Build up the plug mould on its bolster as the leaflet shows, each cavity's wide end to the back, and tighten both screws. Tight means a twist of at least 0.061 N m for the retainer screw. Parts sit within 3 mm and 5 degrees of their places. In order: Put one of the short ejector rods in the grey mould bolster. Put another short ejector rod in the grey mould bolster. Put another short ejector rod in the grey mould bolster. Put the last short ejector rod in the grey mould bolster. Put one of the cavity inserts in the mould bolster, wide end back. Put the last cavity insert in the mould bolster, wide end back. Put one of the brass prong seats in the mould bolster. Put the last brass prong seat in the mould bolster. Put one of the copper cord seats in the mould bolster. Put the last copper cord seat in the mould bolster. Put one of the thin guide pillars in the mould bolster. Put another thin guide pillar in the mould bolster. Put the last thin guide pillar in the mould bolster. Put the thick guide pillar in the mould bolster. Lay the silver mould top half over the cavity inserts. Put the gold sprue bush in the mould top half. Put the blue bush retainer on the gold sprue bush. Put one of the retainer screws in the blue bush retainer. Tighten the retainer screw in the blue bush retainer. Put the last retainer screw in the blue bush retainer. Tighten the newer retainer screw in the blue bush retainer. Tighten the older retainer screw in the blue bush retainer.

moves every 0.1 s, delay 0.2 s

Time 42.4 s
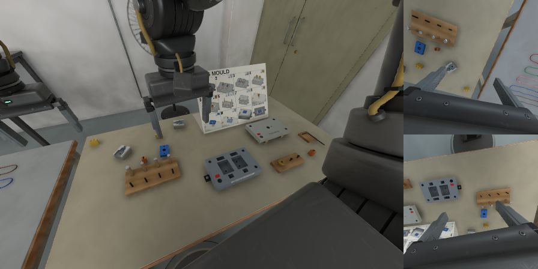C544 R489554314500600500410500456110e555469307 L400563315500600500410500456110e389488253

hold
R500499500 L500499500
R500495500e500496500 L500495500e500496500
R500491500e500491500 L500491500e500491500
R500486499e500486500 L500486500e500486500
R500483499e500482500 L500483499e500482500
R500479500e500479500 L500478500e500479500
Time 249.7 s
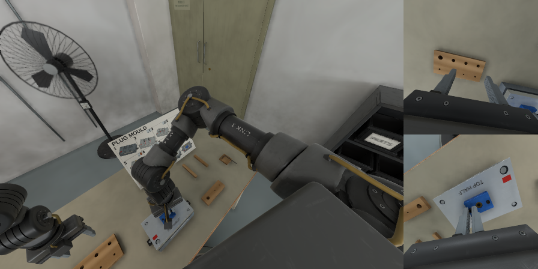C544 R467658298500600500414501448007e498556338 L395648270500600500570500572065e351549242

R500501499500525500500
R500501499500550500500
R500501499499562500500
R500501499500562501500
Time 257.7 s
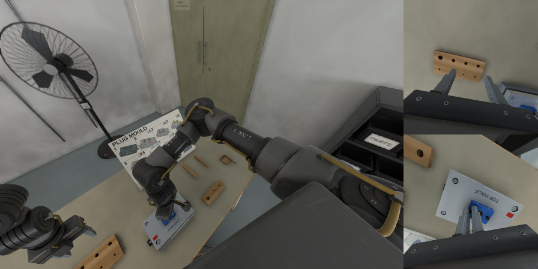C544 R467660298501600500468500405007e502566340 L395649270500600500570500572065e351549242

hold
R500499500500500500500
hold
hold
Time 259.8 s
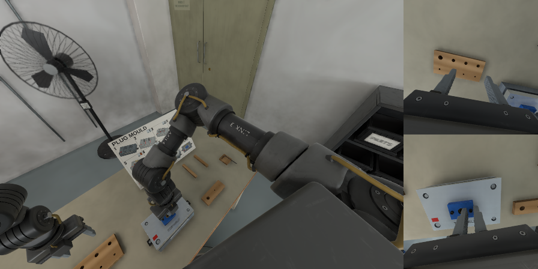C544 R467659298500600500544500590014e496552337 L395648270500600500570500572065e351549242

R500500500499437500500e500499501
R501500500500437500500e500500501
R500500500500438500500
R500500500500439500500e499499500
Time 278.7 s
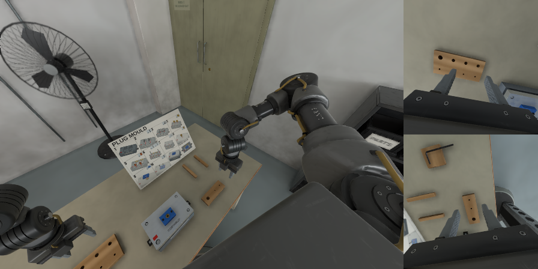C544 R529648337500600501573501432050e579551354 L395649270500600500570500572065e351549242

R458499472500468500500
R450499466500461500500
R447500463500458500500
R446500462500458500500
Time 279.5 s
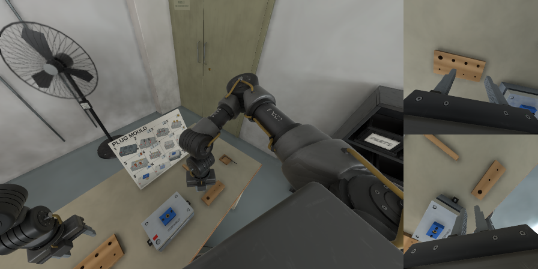C544 R493649313500600501597500524018e524552352 L395649270500600500570500572065e351549242

R448499464500459500500
R452501467500462500500
R459502472500468500500
R471509480500476501500e472503477
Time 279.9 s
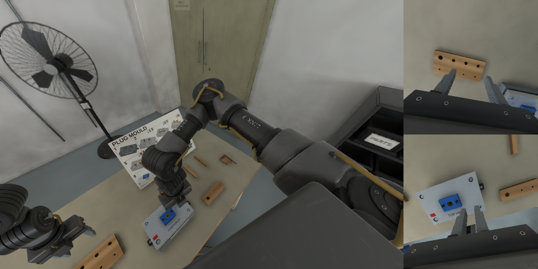C544 R471648298501600501567499575018e500553340 L395649270500600500570500572065e351549242

R482517488500485501500
R492519495500493501500
R498515499
R500509501
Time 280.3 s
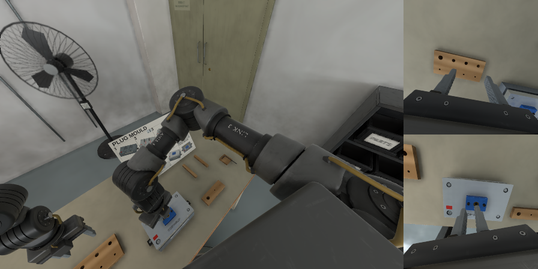C544 R460653291500600501541499591018e491556333 L396648270500600500570500572065e351549242

R500503500500500500500
hold
hold
hold
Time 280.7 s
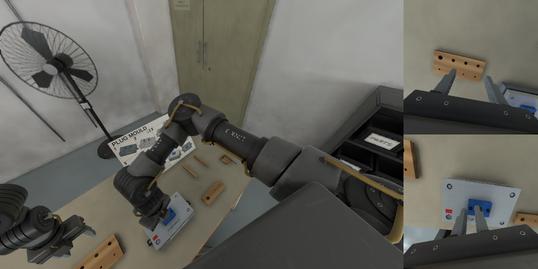C544 R460656290500600501540499592018e491558332 L395648270500600500570500572065e351549242

hold
R501504501
R501508501499500500500
R500509500
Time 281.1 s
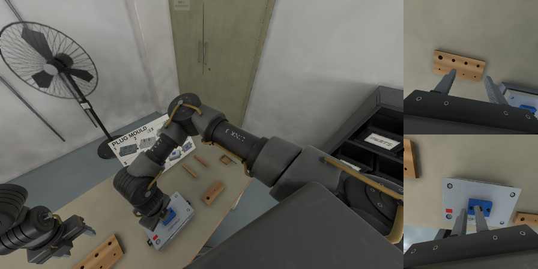C544 R460657290500600501540499592018e491558332 L395648270500600500570500572065e351549242

R500506500500500500482
hold
hold
hold
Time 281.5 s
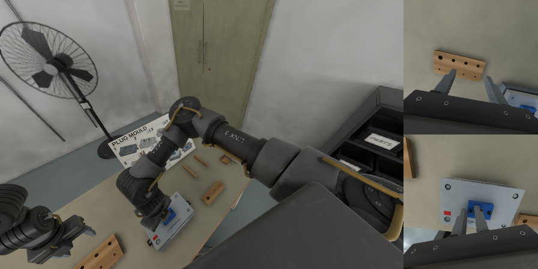C544 R460659290500600500540499592010e491560332 L395648270500600500570500572065e351549242

hold
hold
R500500500500512500500
R500500500500523500500
R500500500500529500500
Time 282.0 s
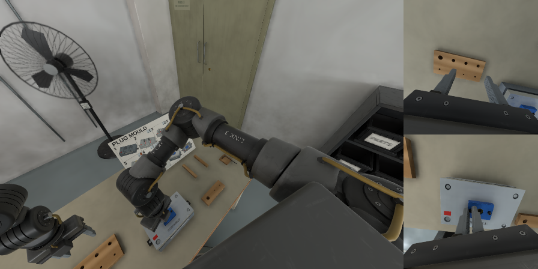C544 R460659290500600501545499589007e492561332 L395648270500600500570500572065e351549242

R500500500500528501500
R500500500500521501500
R500500500500514500500
R500500500500510499500
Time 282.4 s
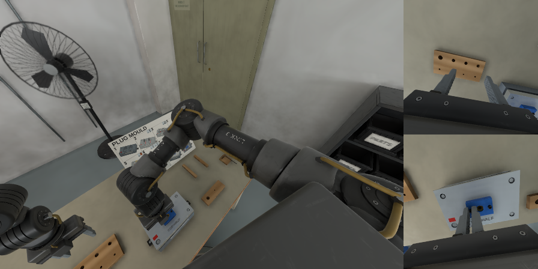C544 R460659290499600500575500566006e493563333 L395648270500600500570500572065e351549242

R501500500500509500500
R500500500500500500500
hold
hold
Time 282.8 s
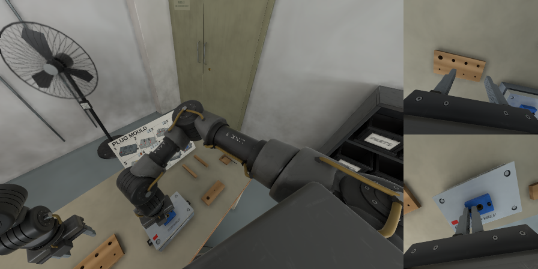C544 R460659291500600500581500559006e493564333 L395648270500600500570500572065e351549242

hold
hold
R500500500500500500512
hold
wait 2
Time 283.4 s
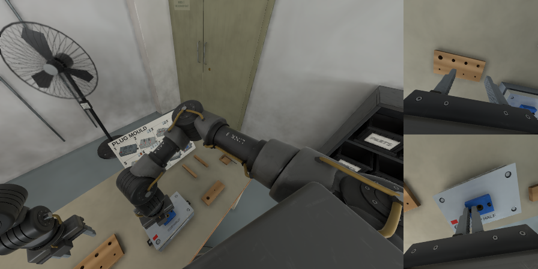C544 R460659291500600500580500561015e493564333 L395648270500600500570500572065e351549242

hold
R501495500
R501487500
R506482504
R513481510500500500532e511481511
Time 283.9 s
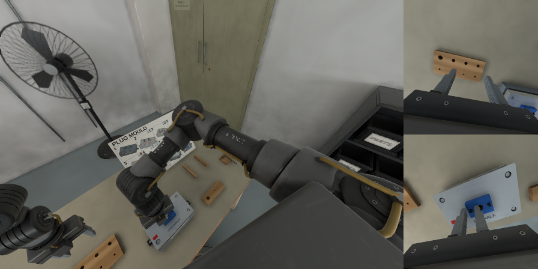C544 R460658291500600500580500561018e493562334 L395648270500600500570500572065e351549242

R527485518e520479518
R540492526
R549497532
R552497536
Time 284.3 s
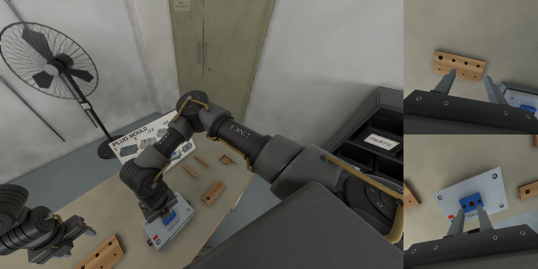C544 R468651296500600501579500561044e502555341 L396648270500600500570500572065e351549242

R554498537
R554497537e563492526
R554497536e568491521
R553498536e570494516
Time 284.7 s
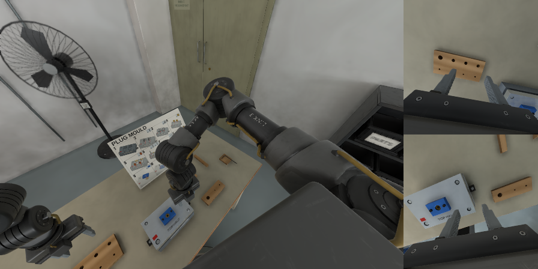C544 R489649310500600500579500561050e527552353 L395648270500600500570500572065e351548242

R555498536e575496510
R554497537e578495504
R549498533e571495498
R543497529e560493494
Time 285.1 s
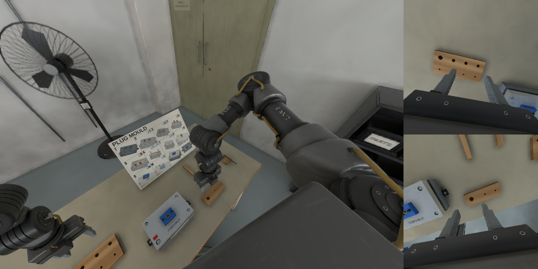C544 R512648325500600500579500561050e558550357 L395648270500600500570500572065e351549242

R532499520
R520499513
R510500507
hold
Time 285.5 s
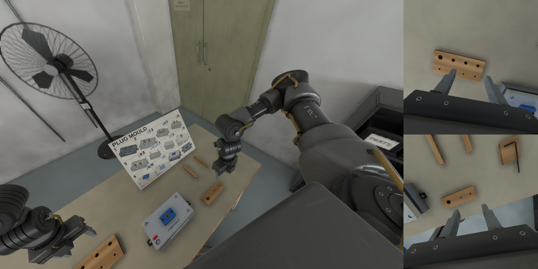C544 R528649336500600500579500561050e578550355 L395649270500600500570500572065e351550242

hold
hold
hold
hold
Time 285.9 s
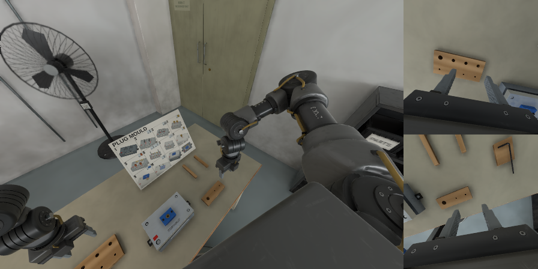C544 R530649337500600500579500561050e579550354 L395649270500600500570500572065e351550242

hold
hold
hold
hold
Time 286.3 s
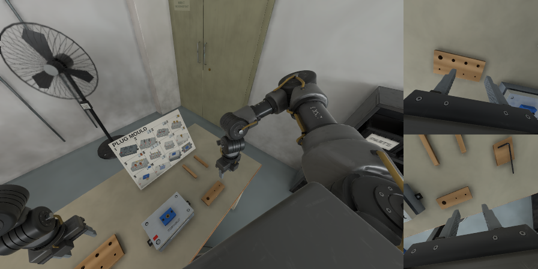C544 R530649337500600500579500561050e579550354 L395649270500600500570500572065e351550242

hold
hold
hold
hold
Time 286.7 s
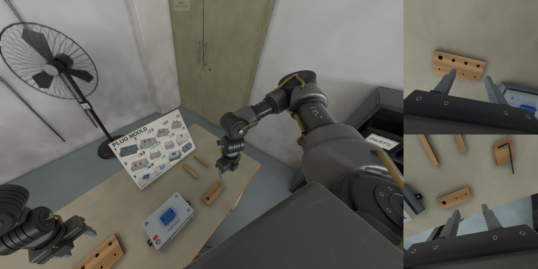C544 R530649337500600500579500561050e579550354 L395649270500600500570500572065e351550242

done
